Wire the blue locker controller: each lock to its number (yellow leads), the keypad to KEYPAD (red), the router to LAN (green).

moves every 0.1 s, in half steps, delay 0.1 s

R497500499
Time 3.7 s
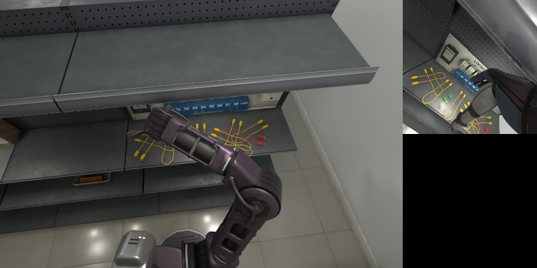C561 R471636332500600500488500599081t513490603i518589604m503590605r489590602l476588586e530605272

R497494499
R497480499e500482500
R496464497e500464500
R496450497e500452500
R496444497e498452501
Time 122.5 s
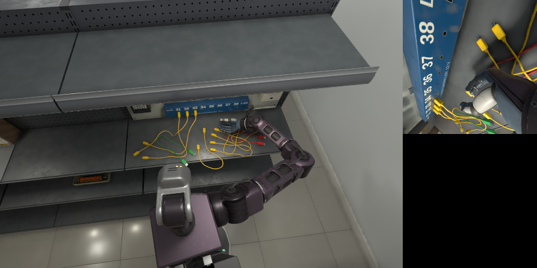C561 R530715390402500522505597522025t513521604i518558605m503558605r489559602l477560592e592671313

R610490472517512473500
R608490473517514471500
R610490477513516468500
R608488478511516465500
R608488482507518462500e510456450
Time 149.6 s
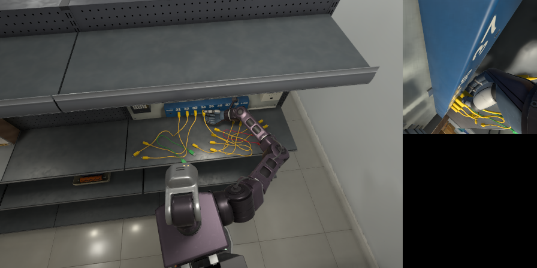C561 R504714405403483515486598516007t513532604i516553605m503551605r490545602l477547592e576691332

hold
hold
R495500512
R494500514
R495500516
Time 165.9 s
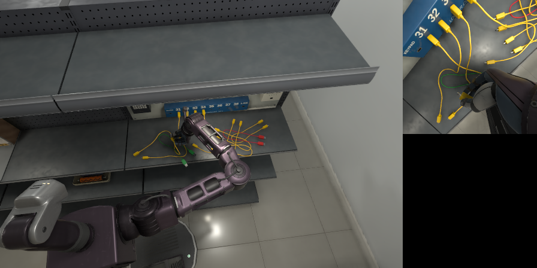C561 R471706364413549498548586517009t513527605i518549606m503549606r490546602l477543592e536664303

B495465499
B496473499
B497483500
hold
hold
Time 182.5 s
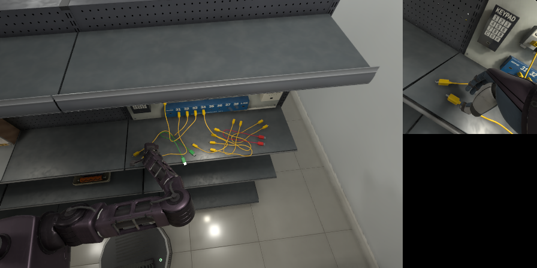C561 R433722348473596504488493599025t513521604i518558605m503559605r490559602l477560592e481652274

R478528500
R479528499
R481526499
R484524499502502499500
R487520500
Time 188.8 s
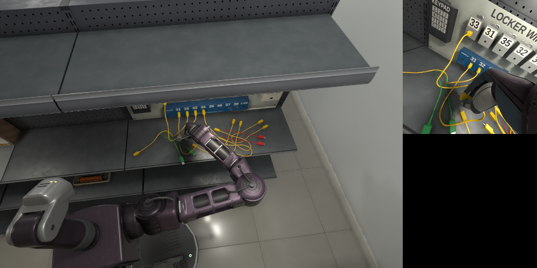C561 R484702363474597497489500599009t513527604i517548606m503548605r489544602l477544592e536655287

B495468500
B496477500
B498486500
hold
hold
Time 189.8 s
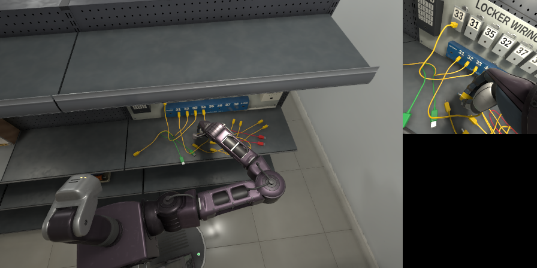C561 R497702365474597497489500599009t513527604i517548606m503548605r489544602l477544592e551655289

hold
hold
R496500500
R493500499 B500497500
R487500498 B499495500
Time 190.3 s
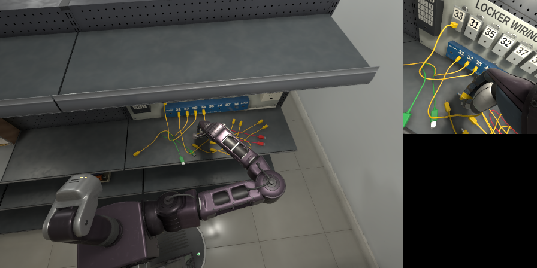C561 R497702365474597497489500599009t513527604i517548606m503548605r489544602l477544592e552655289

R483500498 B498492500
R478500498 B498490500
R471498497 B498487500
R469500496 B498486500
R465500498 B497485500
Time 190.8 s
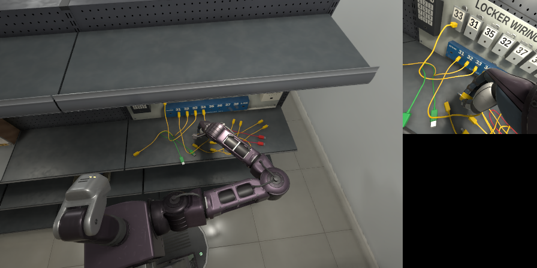C561 R497702365474597497489500599009t513527604i517548606m503548605r489544602l477544592e557657293

R464500496 B497485500
R464498496 B497485500
R466498495t499514495i500491496m500497498 B497485500
R467500497 B498486500
R471500497t501515495i500490496m501495498r501498499l500499500 B498488500
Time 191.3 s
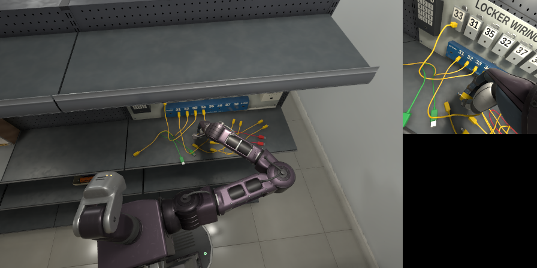C561 R497702365474597497489500599009t512526604i518548605m503549605r489545602l477544592e563660299

R474500498 B498489500
R476498497 B498491500
R483498498 B499494500
R490500498 B499497500
R493500499
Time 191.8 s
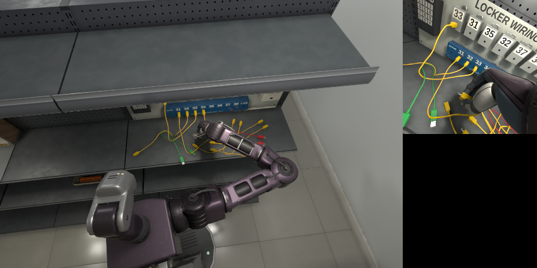C561 R497702365474597497489500599009t513526604i518548605m504548605r490544602l477543592e566661303

hold
hold
hold
R504494503496502509500
R508488507490504519500
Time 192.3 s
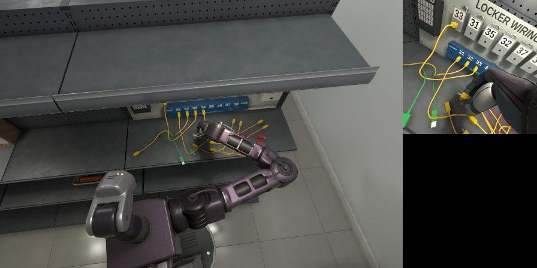C561 R497702365474596497489500599009t513526604i518548605m504548605r490544602l477543592e566661303

R511482512482506534500
R511478517474508545500
R511474521468508551500
R508476523464508548500
R502478521460510545500
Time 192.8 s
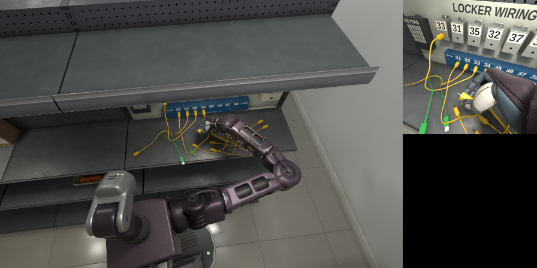C561 R499697368443580480491518598009t513526604i518548605m504548605r490544602l477543592e567660300

R497480520458512545500
R492480520453512540500
R488482520450514535500
R482484521450518530500
R478486518449520524500
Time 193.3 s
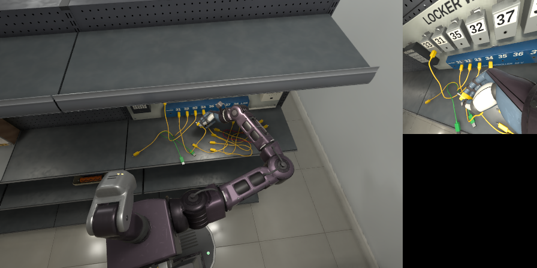C561 R497691373418544464490552585009t513526604i518548605m504548605r490544602l477543592e564663307

R473486518448522521500
R471486517447526514500
R467488515449530511500t501518494i499489496m500494498
R464490514449534506500t502520493i499488496
R460492514451536505500t501518494i499489496
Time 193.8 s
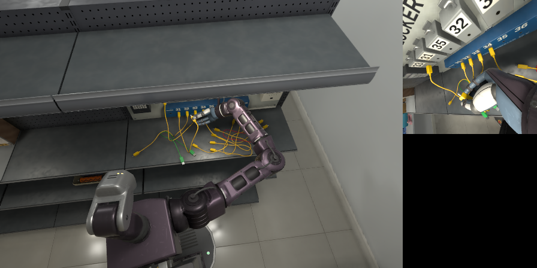C561 R490687378405515471496583555009t513526604i519548605m504548605r490544602l477543592e560667315

R457492513452538503500t501517495
R453496513454540502500t501516495i498490497l500499500
R454496515457542500500
R455498514462540500500e486492521
R462498513468534499500
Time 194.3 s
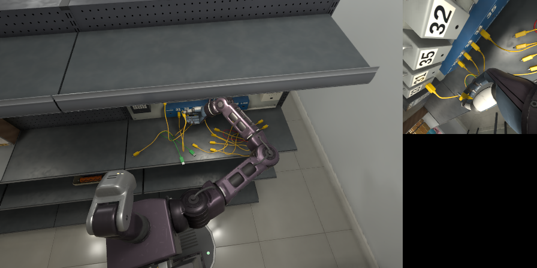C561 R480685383400507500507598517009t513526605i518548606m504548605r490544602l477542592e556668320

R470498511478524500500
R478498509487516500500
R486500507
R491500505
R495500503
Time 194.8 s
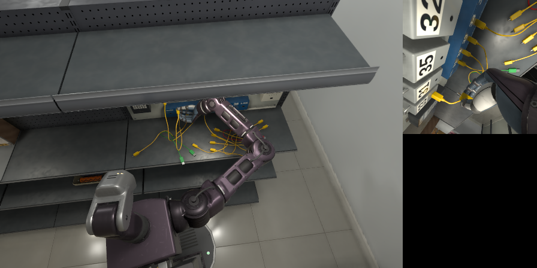C561 R474686387401508515509600501009t513526605i518548606m504548605r490544602l477542592e553667325

R496498502500500500500
hold
R497498499
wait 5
R500500496
hold
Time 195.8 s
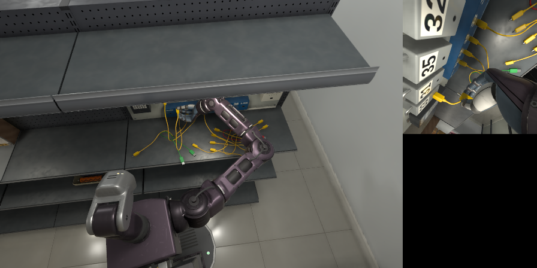C561 R473686387401508515509600501009t513526605i518548606m504548605r490544602l477542592e552667325

hold
hold
R498500514503502501500
R498500530506502499500
R495502539506502499500
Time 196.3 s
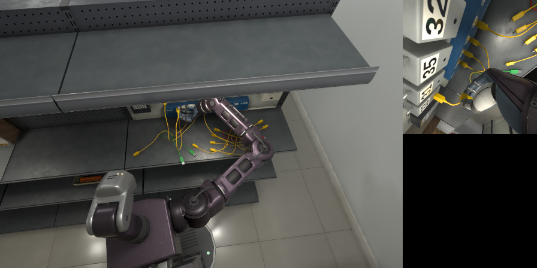C561 R474686389402508516508600502009t513526605i518548606m504548605r490544602l477542592e552668325

R494502537506502499500
R496500531
R497498524503502501500
R498498517
R497498511
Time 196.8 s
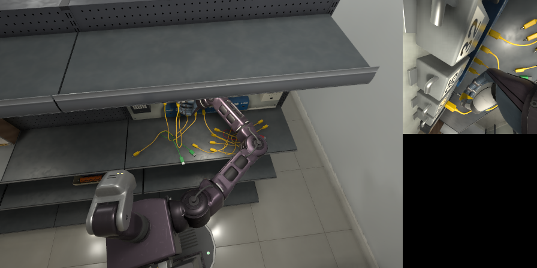C561 R473686398402507517509599506009t513526605i518548606m504548605r490544602l477542592e548669330

R497498506
R496498505
R497498504
R497498504
R497498504
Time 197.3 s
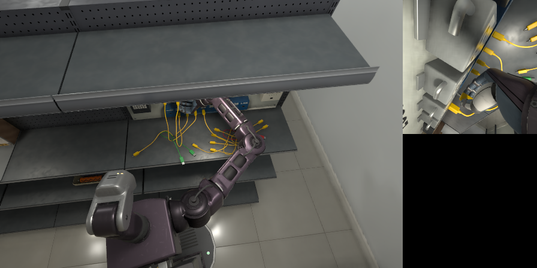C561 R473686400402507517509599506009t513526605i518548606m504548605r490544602l477542592e546669331

hold
R498498501
R496500502
R496500502
Rt501519494i499488496m500494498
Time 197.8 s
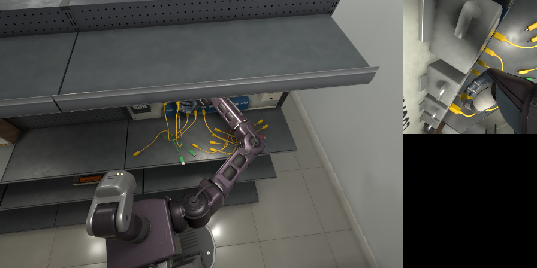C561 R473686400402507517508599506009t513526605i518548606m504548605r490544602l477542592e545669332

Rt502521493i499487495m500493498l500499500
Rt502523491i499486494m500492497
Rt502524491i499485494
R497498504t504533485i499480491m501489495r500497499
R498498505t505538480i499477489m501488494r500496498
R497498508t505538479i499476488m501487493l500499500
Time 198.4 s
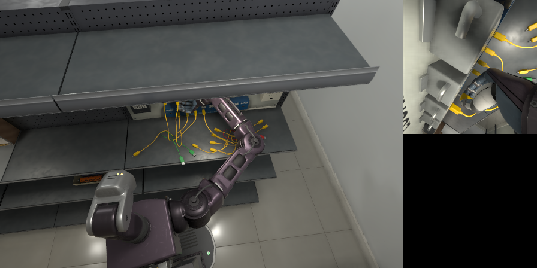C561 R473686401402507517508599506008t512527605i517547606m503547606r490544602l477541592e545669332

R497498511t505538478r501496498
R495500512i499475488
R497500511
hold
hold
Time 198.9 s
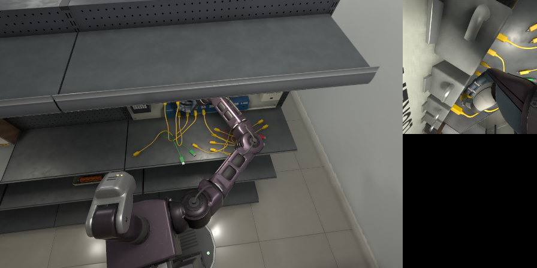C561 R473686401402507517509599506007t513528604i517548607m503547606r490543601l477540592e544669333

R497500511
R498500513
R497500515
R495500516
hold
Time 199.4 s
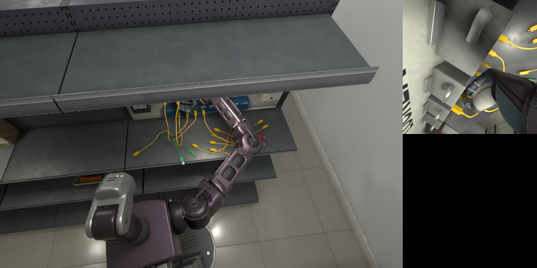C561 R472686402402508517509599506007t513528604i517548607m503548606r490543601l476540592e543669334

R497500515
hold
hold
R498500505
R499498503t505537480m501486494r500497499
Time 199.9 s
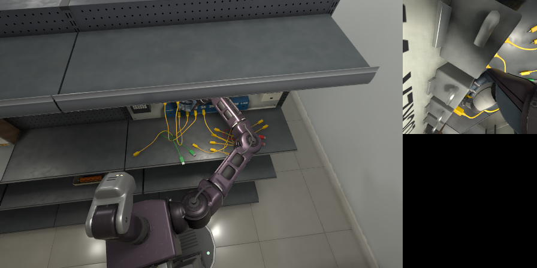C561 R472686403402507517509599506007t513528604i517548607m503548606r490544602l476540592e543669334

R500498500t503529487i499482492m501492496r500501499l499504501
R499498498t501509497i500499498m501502498r500508500l499511501
R499498498t500494500i500509499m501510500r500511500l499517501
Rt498492500i497512499m500510499r500510501l500517500
Rt498490500i499509498m500508499r500508501l501510499
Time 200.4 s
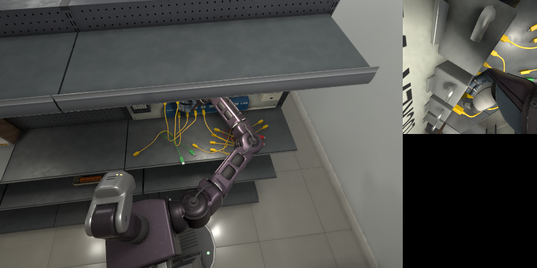C561 R472686403402507517508599506018t513525604i518554606m503556606r490554602l475556593e544669333

R500500496t499495500i498507499m501503499
Rt500499500r500503500l501501499
Ri499500500
R507498492i501498500
R518496486i501497501
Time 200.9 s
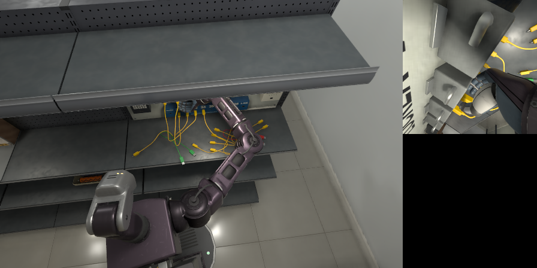C561 R473686402402507518508599506027t513520604i517560605m504559605r490558602l477560592e544669333

R532496479
R539496471502500499500
R542496464504498495500
R544498459509496491500
R556502451520490483500
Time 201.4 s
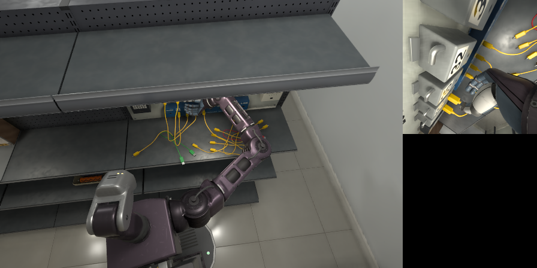C561 R482685396402509517510599508025t513520604i518558606m504559605r490559602l477560592e550668327

R569504446531486473500
R579508443536482465500
R581510447536480461500
R577512453535478459500
R577514458534478457500
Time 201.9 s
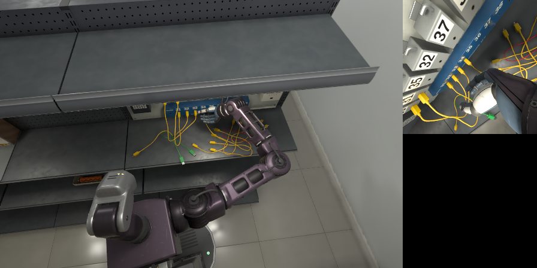C561 R501688383405531510532587537025t513520604i518558606m504559605r490559602l477560592e562664311

R576516460531480455500
R575516463530480453500
R576516465529482451500
R576518467527482452500
R572520469524482451500e511482443
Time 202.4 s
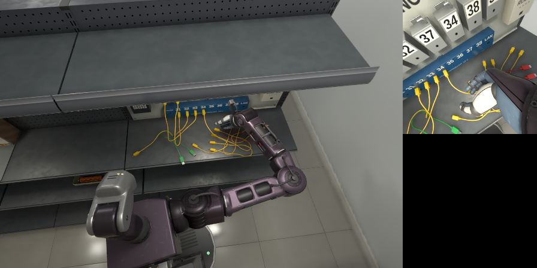C561 R523694373426566508553552566025t513520604i518558606m504559605r490559602l477560592e569656291

R574522473522484448500e509486444
R575524475522486448500
R576526476520486447500
R575530479517486446500
R574530482516486449500
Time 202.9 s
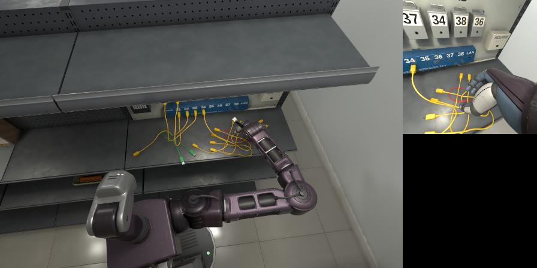C561 R544701367461591515558512581025t513520604i518558606m504559605r490559602l477560592e571651278

R559526487512490458500
R544518493507494469500
R526512498504498482500
R515508499503498492500
R504504500
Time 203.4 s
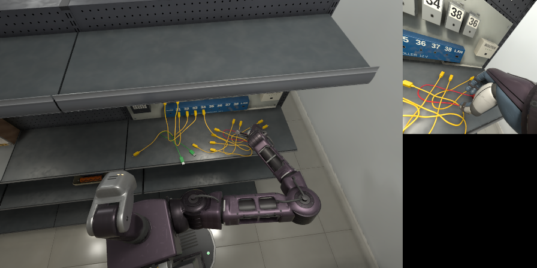C561 R556706366482596519554493584025t513520604i518558606m504559605r490559602l477560592e571649274

hold
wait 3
R496500502
R496500505
hold
hold
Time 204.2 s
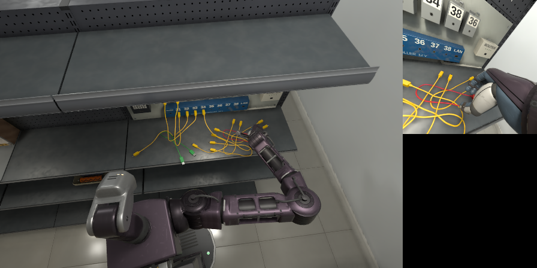C561 R556706366482596520554493584025t513520604i518558606m504559605r490559602l477560592e571650275

R497498499
hold
hold
B501507500
B503518500
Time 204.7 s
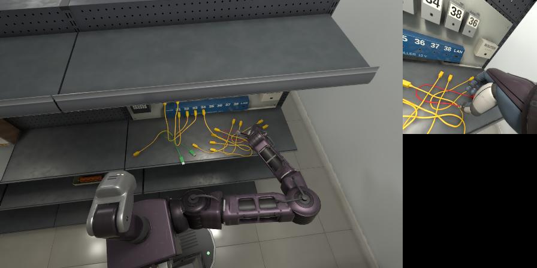C561 R556706366482596519554493584025t513520604i518558606m504559605r490559602l477560592e570650274

B505532500
B507544500
B509553500
B510560500
B510563500
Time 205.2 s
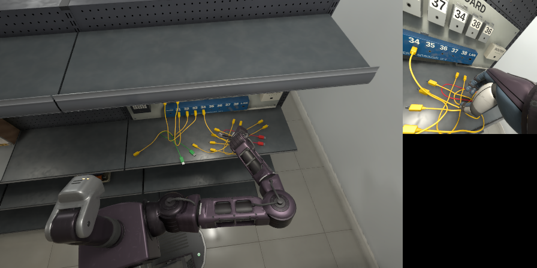C561 R535706363482596520554493584025t513520604i518558606m504559605r490559602l477560592e553650272

B510564500
B509560500
B508554500
B507545500
B506535500
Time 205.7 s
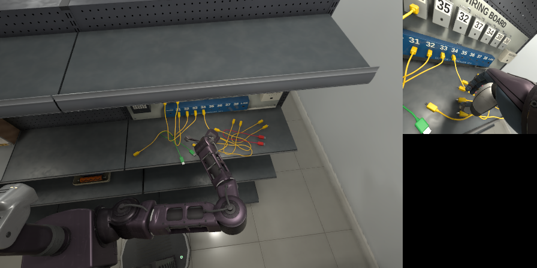C561 R501706359482596520554493584025t513520604i518558606m504559605r490559602l477560592e516650267

B504522500
hold
hold
R504502500
hold
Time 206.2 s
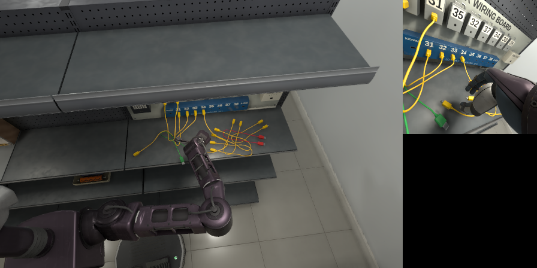C561 R496706359482596519554493584025t513520604i518558606m504559605r490559602l477560592e510650267

hold
hold
hold
hold
hold
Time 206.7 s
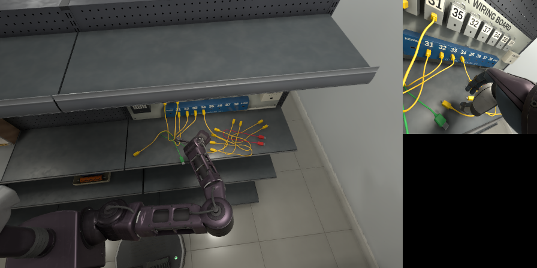C561 R495706358482596520554493584025t513520604i518558606m504559605r490559602l477560592e510650267

R496508502505500502500
R493518504508500503500
R490538507506502503500
R490554512
R491556514497502499500
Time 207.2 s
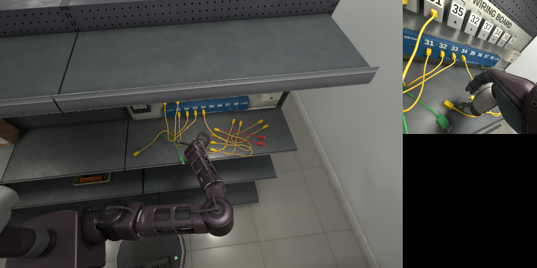C561 R495711359480595523554491583025t513520604i518558606m504559605r490559602l477560592e510651267

R492546511495500498500
R493534508494500497500
R493522504
R495514503
R498508501
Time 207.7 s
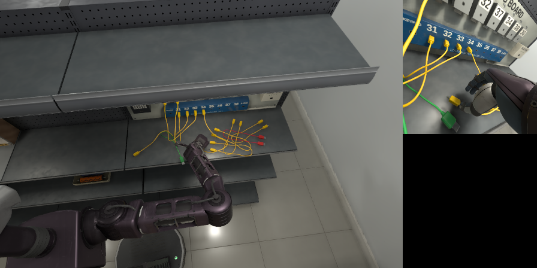C561 R493721362482596520554493584025t513520604i518558606m504559605r490559602l477560592e510655274

R498504501
hold
hold
R496500500
hold
hold
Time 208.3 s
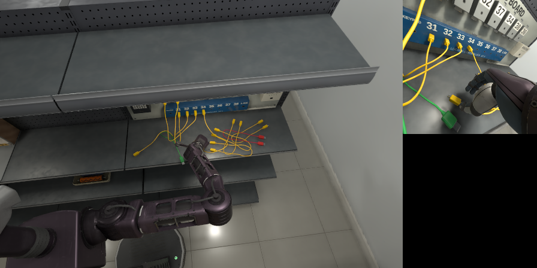C561 R493722362482596520555493584025t513520604i518558606m504559605r490559602l477560592e510655275

hold
R495510503
R490520507
R488528511500498500500
R488530511
R487528509499498498500
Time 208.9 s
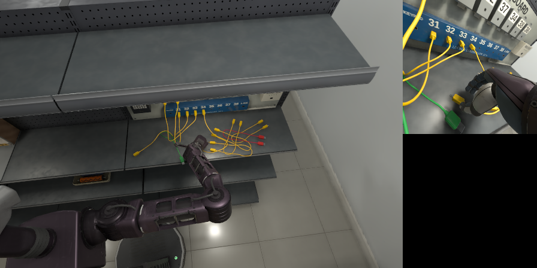C561 R492725363482596520554493584025t513520604i518558606m504559605r490559602l477560592e510656277

R489524506497498499500
R491518505
R493514504
R496510502
R496506502
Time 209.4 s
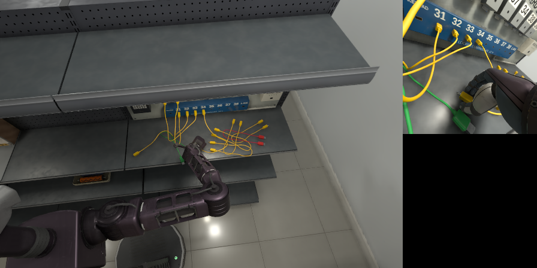C561 R490731365482597519553494585025t513520604i518558606m504559605r490559602l477560592e509659282

hold
hold
Rt500505500i500494500m500496500r500495500l500495500
hold
Ri500494500m500496501l500495500
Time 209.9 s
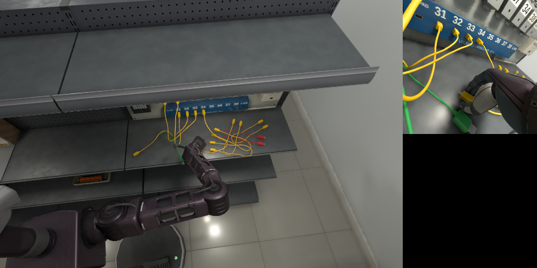C561 R490732365482597519553493585019t513524604i518554606m504556605r490556602l477557592e509659282

Rt500504500i500494499m499496500r500495500l500495500
Rt500504500i500494500m499495500r500495500l500495500
Rt500504500i500494500m500495500r500495500l500495500
Rt500499500i500500499m500495500r500495500l500495500
Ri500500499m500497500r500495500l500495500
